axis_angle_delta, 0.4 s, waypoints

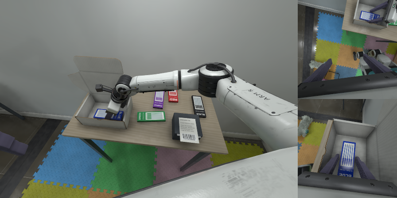R 523 111 23, 17 46 -87, 94 -35 0, 68. L 297 325 267, 0 0 -100, 0 -100 0, 128. Base. Head -14 50. Camera 145 -19 548, 62 -16 -77, -24 -97 0

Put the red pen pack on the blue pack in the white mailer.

right position: -0.3 -1.2 5.0; rotation: -0.26 0.05 -0.96 5.6; gripper: 7.1
base: 0.0 0.0 0.0
head: 0.1 0.0
